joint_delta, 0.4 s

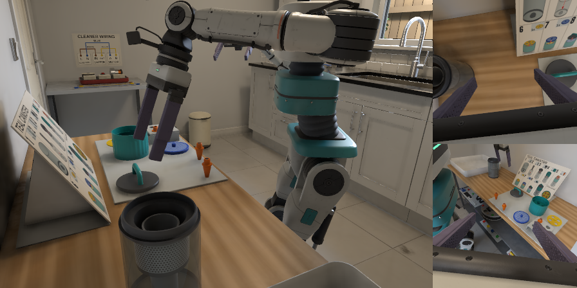R joints -14 58 44 124 -53 91 -43, 314 -262 336, 19 85 -48, 97 -24 -4, 128. L joints 69 86 -65 106 -106 82 51, 455 517 210, 30 19 -93, 52 -85 -1, 128. Torso joints 387. Camera 261 1101 429, 8 -94 -34, -100 -9 1

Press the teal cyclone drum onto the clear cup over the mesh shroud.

R498500501500500499498500 L578378430533468546587500
